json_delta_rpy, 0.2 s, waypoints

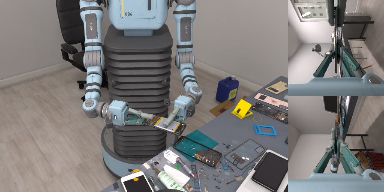R 491 32 40, 31 95 0, 0 0 -100, 5. L 528 98 41, 82 -57 0, 0 1 -100, 5. Camera 1183 -4 568, -85 2 -53, 3 100 0

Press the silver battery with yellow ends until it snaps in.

{"right": {"position": {"x": 0.0, "y": -0.4, "z": -0.1}, "rotation": {"roll": -0.1, "pitch": 0.1, "yaw": -0.1}, "grip": 0.00}, "left": {"position": {"x": 0.1, "y": 0.0, "z": -0.2}, "rotation": {"roll": 0.0, "pitch": -0.1, "yaw": 0.1}, "grip": 0.28}}
